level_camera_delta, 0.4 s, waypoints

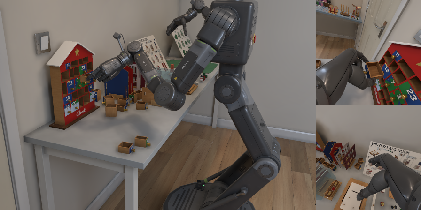R 124 250 1928, -17 86 -47, -94 0 35, 96, tips 15 -12 123, 21 106 124, 4 106 125, -13 107 122, -28 104 102. L -276 362 1282, -78 59 20, 25 0 97, 29, tips 15 -17 124, 16 -78 125, 7 -44 67, -9 -40 59, -21 -39 54. Base. Camera 587, 1 35 94, 100 -3 0

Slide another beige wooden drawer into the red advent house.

R499500500500500500500 L469453534501502504485t502473494i502526494m500500496r500499498l500499497 B500500500
